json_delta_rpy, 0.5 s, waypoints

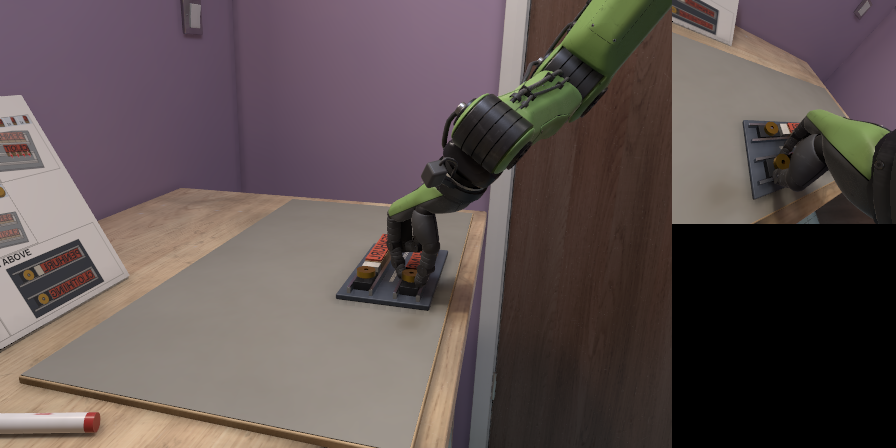R 281 -440 43, 0 0 -100, -22 -98 0, 10, tips 15 30 124, 16 65 126, 7 44 65, -10 41 58. Base. Camera 847 -32 320, -69 -67 -29, -70 72 0

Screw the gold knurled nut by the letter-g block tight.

{"arm": {"position": {"x": -1.7, "y": -0.6, "z": 0.3}, "rotation": {"roll": 0.0, "pitch": -0.2, "yaw": 6.3}, "grip": 0.12, "thumb": {"thumb_x": 0.2, "thumb_y": -1.9, "thumb_z": 0.2}, "index": {"index_x": 0.0, "index_y": 1.6, "index_z": -0.2}, "middle": {"middle_x": 0.0, "middle_y": -0.3, "middle_z": -1.0}, "ring": {"ring_x": 0.0, "ring_y": 0.0, "ring_z": -0.6}}}
